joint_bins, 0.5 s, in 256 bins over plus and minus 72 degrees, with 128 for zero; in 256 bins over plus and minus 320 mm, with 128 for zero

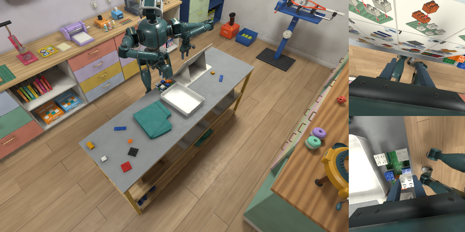R joints 104 26 -107 108 -81 75 -37, 404 -62 913, 0 0 -100, -90 -44 0, 30. L joints 109 64 -98 139 102 -90 98, 294 216 973, 0 0 -100, 41 -91 0, 54. Torso joints 356. Base. Camera 1717 -494 2114, -56 24 -80, 38 92 1

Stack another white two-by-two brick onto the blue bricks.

126 127 126 129 125 125 132 50 128 128 128 128 128 128 128 126 128 128 128 128
